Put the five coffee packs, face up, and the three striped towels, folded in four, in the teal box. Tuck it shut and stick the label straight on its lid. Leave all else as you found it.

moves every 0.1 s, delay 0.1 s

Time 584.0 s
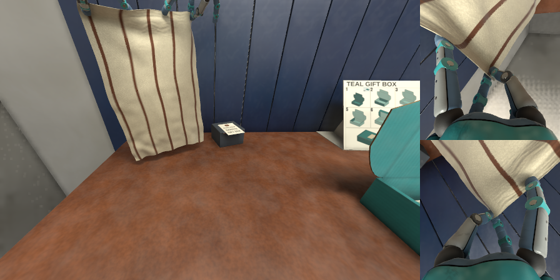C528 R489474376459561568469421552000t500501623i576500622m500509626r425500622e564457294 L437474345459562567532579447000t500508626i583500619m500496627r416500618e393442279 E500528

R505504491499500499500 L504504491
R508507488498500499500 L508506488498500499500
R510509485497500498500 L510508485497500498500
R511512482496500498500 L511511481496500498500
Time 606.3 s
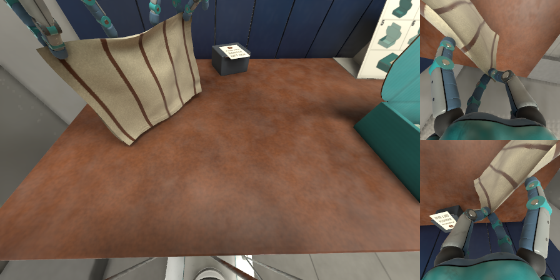C552 R487520346482597514422478558000t500492624i576500622m500503623r424500622e556465298 L452518299482598513578522442000t500505624i575500622m500492623r424500622e390455287 E500552

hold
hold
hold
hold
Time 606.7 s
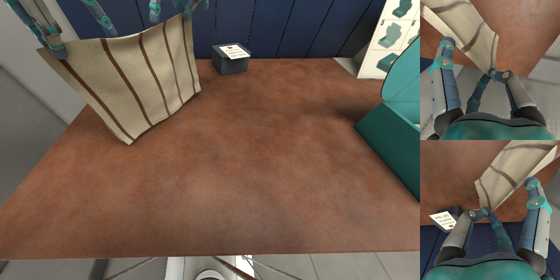C552 R487520346482597514422478558000t500491625i576500622m500503623r424500622e556465298 L452518299482598513578522442000t500505624i575500622m500492623r424500622e390455287 E500552

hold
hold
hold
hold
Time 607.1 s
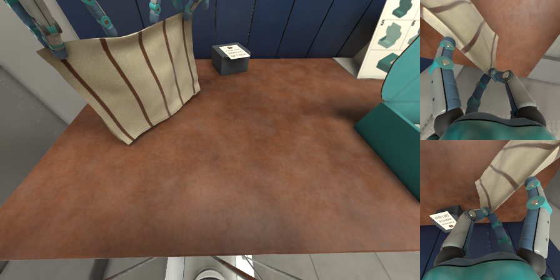C552 R487520346482597514422478558000t500491625i576500622m500503623r424500622e556465298 L452518299482598513578522442000t500505624i575500622m500492623r424500622e390455287 E500552

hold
Lt500482488
hold
hold
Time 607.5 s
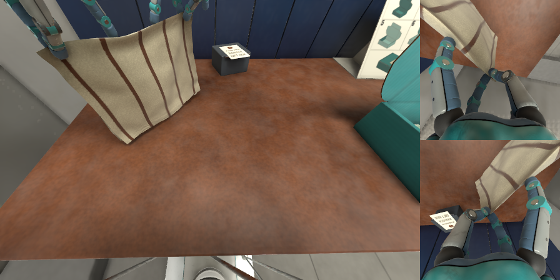C552 R487520346482597514422478558000t500491625i576500622m500503623r424500622e556465298 L452518299482598513578522442000t500505624i575500622m500492623r424500622e390455287 E500552

hold
hold
hold
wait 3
R503501498 L502501497
